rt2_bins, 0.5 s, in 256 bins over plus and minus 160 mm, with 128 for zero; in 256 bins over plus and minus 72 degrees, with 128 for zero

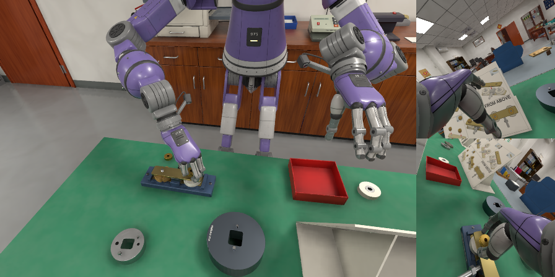R 520 -121 63, -1 -1 -100, 68 74 -2, 33, tips 15 23 124, 23 71 125, 6 71 126, -10 40 65. L 530 217 227, 42 2 -91, -88 -22 -42, 96, tips 15 12 123, 21 -106 124, 4 -106 125, -13 -107 122. Base. Camera 912 40 534, -74 -20 -65, -22 97 -5

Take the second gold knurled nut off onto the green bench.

0 129 127 128 128 127 30 166 128 128 128 128 128 128 128 128 128 128 128 128 128 128 128 128 128 128 0 128 128 128 128 128 128 128 128 128 128 128 128 128 128 128
